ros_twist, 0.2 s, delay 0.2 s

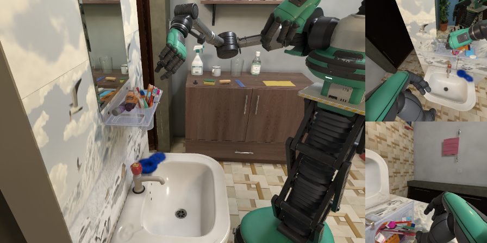R 624 -346 1273, 61 -31 -73, 31 94 -15, 25, tips 15 18 125, 16 72 126, 6 44 75, -10 40 67, -22 39 60. L 426 -90 1380, -24 -34 -91, -97 12 21, 36, tips 15 -20 124, 24 -70 126, 6 -73 125, -10 -40 66, -21 -39 60. Camera 1052 258 1503, -57 -66 -48, -76 65 0

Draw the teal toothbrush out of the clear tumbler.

right_twist: {linear: {x: 0.028, y: -0.013, z: -0.043}, angular: {x: 0.00, y: 0.00, z: 0.00}}
right_gripper: {position: 0.007}
right_thumb: {thumb_x: 0.003, thumb_y: 0.024, thumb_z: -0.008}
right_index: {index_x: 0.000, index_y: -0.027, index_z: -0.008}
right_middle: {middle_x: 0.000, middle_y: -0.001, middle_z: -0.007}
right_ring: {ring_x: 0.000, ring_y: 0.000, ring_z: -0.007}
right_little: {little_x: 0.002, little_y: 0.000, little_z: -0.005}
left_twist: {linear: {x: 0.096, y: -0.038, z: -0.071}, angular: {x: -0.51, y: 0.32, z: -0.10}}
left_gripper: {position: 0.027}
left_thumb: {thumb_x: 0.000, thumb_y: -0.001, thumb_z: -0.002}
left_index: {index_x: 0.000, index_y: 0.008, index_z: -0.003}
left_middle: {middle_x: 0.000, middle_y: 0.012, middle_z: -0.002}
left_ring: {ring_x: 0.000, ring_y: 0.000, ring_z: 0.000}
left_little: {little_x: 0.000, little_y: 0.000, little_z: 0.000}
